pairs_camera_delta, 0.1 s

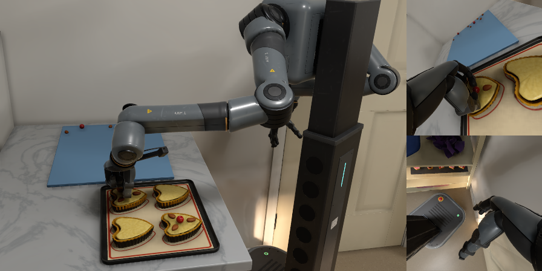R 340 18 1697, 34 94 -3, -77 30 56, 96, tips 17 -13 122, 29 106 123, 6 107 125, -18 107 121. L -213 155 1119, -3 92 38, 48 35 -81, 4, tips 17 -30 107, 25 -58 109, 6 -43 70, -13 -41 61. Base. Camera 1432, 4 -92 -38

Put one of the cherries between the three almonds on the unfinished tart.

R: position x=+0 y=+0 z=+0 | L: position x=+0 y=+0 z=+0 grip=+4 thumb thumb_x=+0 thumb_y=+2 thumb_z=+0 index index_x=+0 index_y=-3 index_z=+0 middle middle_x=+0 middle_y=+0 middle_z=+1 ring ring_x=+0 ring_y=+0 ring_z=+0 | base forward=+0 left=+0 turn_left=+0.0
